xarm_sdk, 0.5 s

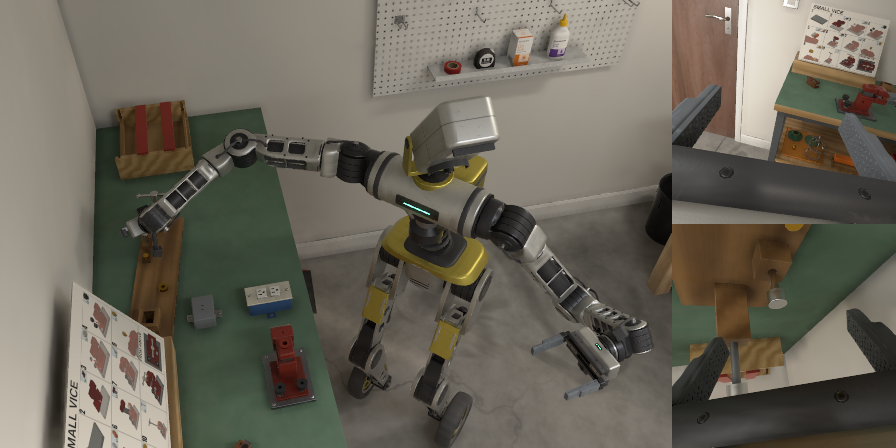R 390 -704 98, -26 -65 -71, 93 -37 0, 110. L 326 445 250, 82 -57 -7, -58 -81 -4, 110. Base. Camera 1241 494 1497, -59 -38 -71, -55 84 0
right.set_servo_cartesian([390.4, -704.4, 98.1, -179.7, 44.7, 68.4])
right.set_gripper_position(849)
left.set_servo_cartesian([326.2, 445.1, 250.2, -147.3, -85.2, -67.9])
left.set_gripper_position(850)
base.move(0.0, 0.0, 0.0)

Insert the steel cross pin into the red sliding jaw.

right.set_servo_cartesian([389.7, -704.6, 76.0, -179.0, 45.9, 68.4])
right.set_gripper_position(427)
left.set_servo_cartesian([325.9, 445.3, 250.3, -147.3, -85.2, -68.0])
base.move(0.1, 0.0, 0.0)
